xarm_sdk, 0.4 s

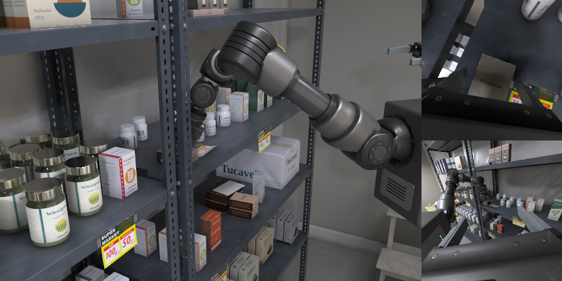R 371 -53 663, 8 99 -7, 98 -7 16, 110. L 370 683 417, 21 41 -89, 83 -55 -6, 104. Camera -750 855 838, 92 -23 -32, -25 -97 -1
right.set_servo_cartesian([371.5, -52.8, 663.1, 114.1, -80.0, 151.6])
right.set_gripper_position(850)
left.set_servo_cartesian([370.2, 683.2, 416.8, -176.3, -27.2, 55.0])
left.set_gripper_position(801)

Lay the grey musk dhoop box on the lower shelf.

right.set_servo_cartesian([371.3, -53.1, 663.1, 114.0, -80.0, 151.7])
left.set_servo_cartesian([370.4, 683.3, 416.7, -176.3, -27.2, 55.0])
left.set_gripper_position(313)
